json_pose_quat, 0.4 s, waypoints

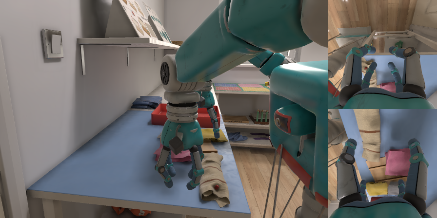R 379 -65 130, 1 1 -100, 67 -74 0, 126, tips 0 -73 123, 73 0 123, 0 72 124, -73 0 123. L 424 224 120, -1 1 -100, 74 67 0, 43, tips 0 29 123, 28 0 123, 0 -28 123, -28 0 123. Base. Camera 405 646 371, 12 -96 -24, -99 -13 0
{"right": {"position": [0.379, -0.065, 0.130], "rotation": [0.001, -0.934, -0.358, -0.006], "gripper": 0.126, "thumb": [0.000, -0.073, 0.123], "index": [0.073, 0.000, 0.123], "middle": [0.000, 0.072, 0.124], "ring": [-0.073, 0.000, 0.123]}, "left": {"position": [0.424, 0.224, 0.120], "rotation": [0.004, -0.405, -0.915, -0.002], "gripper": 0.043, "thumb": [0.000, 0.029, 0.123], "index": [0.028, 0.000, 0.123], "middle": [0.000, -0.028, 0.123], "ring": [-0.028, 0.000, 0.123]}, "base": [0.000, 0.000, 0.000]}

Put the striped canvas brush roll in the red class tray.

{"right": {"position": [0.366, -0.036, 0.121], "rotation": [0.001, -0.935, -0.354, -0.006], "gripper": 0.115, "thumb": [0.000, -0.062, 0.126], "index": [0.058, 0.000, 0.127], "middle": [0.000, 0.058, 0.127], "ring": [-0.058, 0.000, 0.127]}, "left": {"gripper": 0.044, "middle": [0.000, -0.029, 0.123]}}
